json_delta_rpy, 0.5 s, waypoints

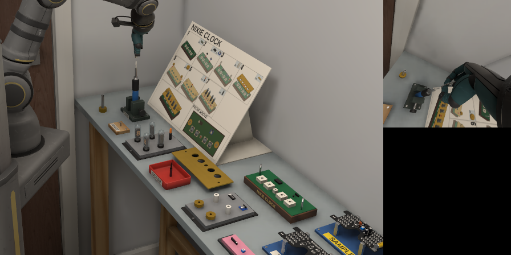R 468 -185 994, -8 -3 -100, 94 34 -8, 0, tips 15 30 90, 16 44 91, 6 37 56. Camera -1169 -741 1659, 87 20 -46, 25 -97 6

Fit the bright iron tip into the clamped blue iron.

{"arm": {"position": {"x": -0.2, "y": 0.1, "z": -7.9}, "rotation": {"roll": -0.1, "pitch": -0.1, "yaw": 0.1}, "thumb": {"thumb_x": 0.6, "thumb_y": 2.8, "thumb_z": -1.1}, "index": {"index_x": -0.4, "index_y": -2.4, "index_z": -1.0}, "middle": {"middle_x": -0.1, "middle_y": -0.1, "middle_z": 0.5}}}
